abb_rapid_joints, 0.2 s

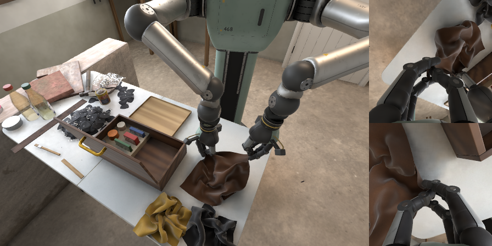R joints 100 15 -123 95 -58 7 -53, 520 -72 49, 0 1 -100, -74 -67 -1, 0, tips 0 1 141, 23 -8 141, 0 14 149, -23 -12 141. L joints 96 30 -104 100 -68 3 -87, 547 88 128, 8 -17 -98, 38 -91 18, 0, tips 0 2 144, 23 11 141, 0 -11 150, -23 10 141. Torso joints 685. Base. Camera 978 -32 729, -65 -18 -74, -22 97 -4
T_ROB_R: MoveAbsJ [99.9,15.0,-123.2,94.6,-58.0,7.0,-53.0], vmax, fine, tool0;
T_ROB_R: g_MoveTo 0.0;
T_ROB_R: Set_thumb [0.0,1.0,141.1];
T_ROB_R: Set_index [23.0,-7.7,141.1];
T_ROB_R: Set_middle [0.0,14.3,148.9];
T_ROB_R: Set_ring [-23.0,-11.8,140.8];
T_ROB_L: MoveAbsJ [96.4,30.0,-103.5,99.5,-68.2,2.9,-87.4], vmax, fine, tool0;
T_ROB_L: g_MoveTo 0.0;
T_ROB_L: Set_thumb [0.0,2.5,144.2];
T_ROB_L: Set_index [23.0,10.5,141.1];
T_ROB_L: Set_middle [0.0,-11.1,149.8];
T_ROB_L: Set_ring [-23.0,10.1,140.8];
Set_torso [684.8];
Set_base [0.0,0.0,0.0];

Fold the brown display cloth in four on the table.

T_ROB_R: MoveAbsJ [101.4,15.9,-122.3,96.8,-59.2,7.6,-52.0], vmax, fine, tool0;
T_ROB_R: Set_thumb [0.0,15.0,132.4];
T_ROB_R: Set_index [23.0,-7.8,140.9];
T_ROB_R: Set_middle [0.0,-6.4,140.1];
T_ROB_R: Set_ring [-23.0,-12.2,140.6];
T_ROB_L: g_MoveTo 0.6;
T_ROB_L: Set_thumb [0.0,-18.3,131.4];
T_ROB_L: Set_index [23.0,10.7,141.1];
T_ROB_L: Set_middle [0.0,12.5,139.4];
T_ROB_L: Set_ring [-23.0,10.2,140.8];
